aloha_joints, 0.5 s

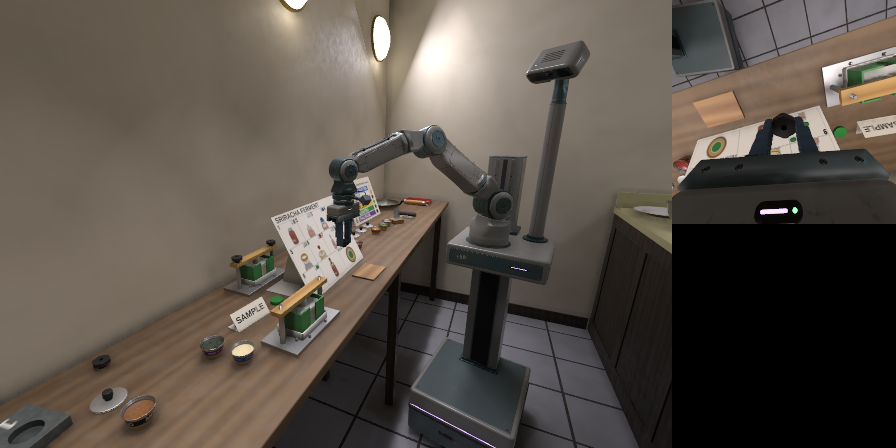R joints 40 47 20 63 -15 72 -109, 620 -314 191, 0 0 -100, 100 -3 0, 30. Torso joints 565. Base. Camera 1392 244 516, -77 -58 -27, -60 80 -1
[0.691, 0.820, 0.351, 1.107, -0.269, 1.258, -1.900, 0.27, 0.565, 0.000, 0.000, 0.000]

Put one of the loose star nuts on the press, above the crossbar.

[0.694, 0.815, 0.352, 1.114, -0.268, 1.254, -1.901, 0.16, 0.565, 0.102, 0.001, 0.013]
